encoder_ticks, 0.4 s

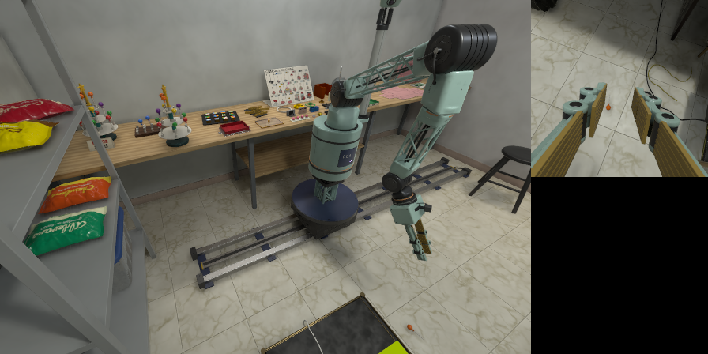R joints 16 60 129 153 44 -7, 751 -100 577, 56 16 -81, 27 -96 -1, 40. Torso joints 9. Base. Camera 1023 -957 1419, -74 34 -59, 42 91 -2
2234,2732,3519,3788,2550,1972,40,9,0,0,2048

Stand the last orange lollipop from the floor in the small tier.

2206,2837,3441,3830,2574,1955,40,9,0,0,2048
